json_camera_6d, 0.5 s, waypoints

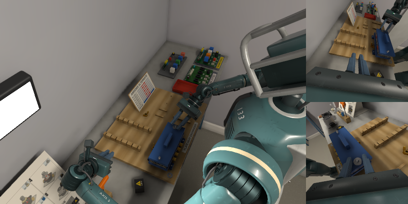R 109 108 1085, -63 77 3, -65 -56 52, 31. L -172 203 896, 33 -13 93, 91 31 -28, 10. Base. Camera 946, 2 -71 -71
{"right": {"position": [0.109, 0.108, 1.085], "rotation": [-0.415, -0.308, -0.856, -0.652, -0.556, 0.515], "gripper": 0.031}, "left": {"position": [-0.172, 0.203, 0.896], "rotation": [0.256, -0.940, -0.227, 0.908, 0.314, -0.277], "gripper": 0.010}, "base": [0.000, 0.000, 0.000]}

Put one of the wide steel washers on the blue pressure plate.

{"right": {"position": [0.110, 0.088, 1.066], "rotation": [-0.413, -0.314, -0.855, -0.657, -0.548, 0.518], "gripper": 0.035}, "left": {"position": [-0.172, 0.203, 0.897], "rotation": [0.256, -0.940, -0.226, 0.908, 0.314, -0.277], "gripper": 0.010}, "base": [0.000, 0.000, 0.000]}
